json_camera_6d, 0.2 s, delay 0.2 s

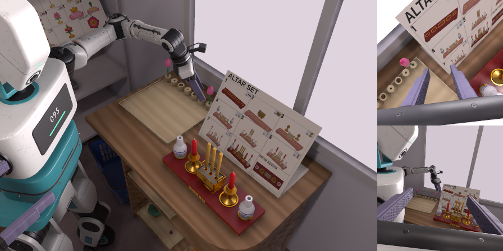R -341 119 730, 53 -56 64, 84 42 -34, 128. L 47 -126 1346, 40 61 68, 7 72 -69, 49. Camera 1089, 0 -70 -72
{"right": {"position": [-0.341, 0.119, 0.730], "rotation": [0.078, -0.718, -0.691, 0.844, 0.417, -0.338], "gripper": 0.128}, "left": {"position": [0.047, -0.126, 1.346], "rotation": [0.916, -0.323, -0.239, 0.073, 0.720, -0.690], "gripper": 0.049}}

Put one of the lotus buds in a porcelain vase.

{"right": {"position": [-0.341, 0.119, 0.730], "rotation": [0.078, -0.719, -0.691, 0.844, 0.416, -0.338], "gripper": 0.128}, "left": {"position": [0.058, -0.176, 1.427], "rotation": [0.893, -0.391, -0.223, 0.143, 0.717, -0.683], "gripper": 0.049}}
